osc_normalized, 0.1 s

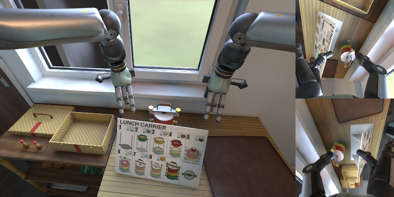R 604 -220 1155, 9 7 -99, -99 10 -8, 62, tips 0 -40 145, 23 100 131, 0 39 147, -23 102 129. L 617 131 1160, 12 -9 -99, 97 21 10, 61, tips 0 40 145, 23 -102 129, 0 -39 146, -23 -101 131. Base. Head 4 41. Camera 141 5 1564, 75 5 -66, 7 -100 0

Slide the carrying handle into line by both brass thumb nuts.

done
